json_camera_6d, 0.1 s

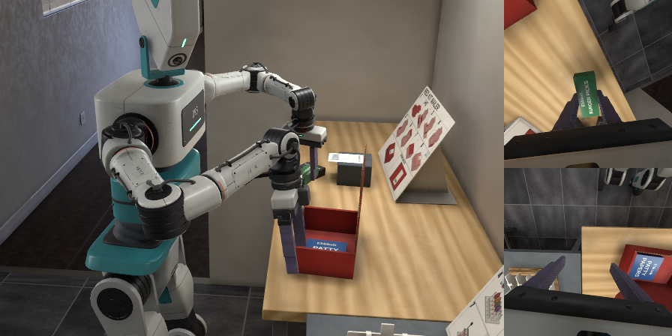R 99 190 1370, 15 93 34, 22 -37 90, 110. L 166 18 1927, 9 84 54, -88 -19 43, 43. Base. Camera 830, 1 -92 -38
{"right": {"position": [0.099, 0.190, 1.370], "rotation": [-0.964, 0.062, 0.259, 0.219, -0.369, 0.903], "gripper": 0.110}, "left": {"position": [0.166, 0.018, 1.927], "rotation": [-0.462, 0.511, -0.725, -0.883, -0.186, 0.432], "gripper": 0.043}, "base": [0.000, 0.000, 0.000]}

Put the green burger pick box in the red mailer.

{"right": {"position": [0.099, 0.190, 1.369], "rotation": [-0.964, 0.061, 0.259, 0.219, -0.370, 0.903], "gripper": 0.110}, "left": {"position": [0.172, 0.019, 1.877], "rotation": [-0.644, 0.449, -0.619, -0.758, -0.264, 0.597], "gripper": 0.033}, "base": [0.000, 0.000, 0.000]}
